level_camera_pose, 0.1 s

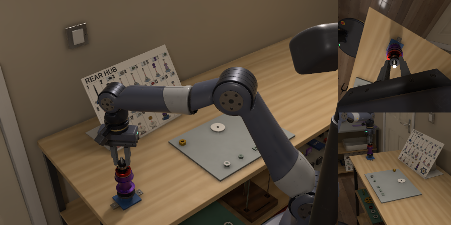R -173 775 940, 0 100 -1, -99 0 15, 26. Base. Camera 938, -2 54 84, 100 4 0
R457694485500600499401500515026 B500500500

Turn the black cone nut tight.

R457694485501600499419501559000
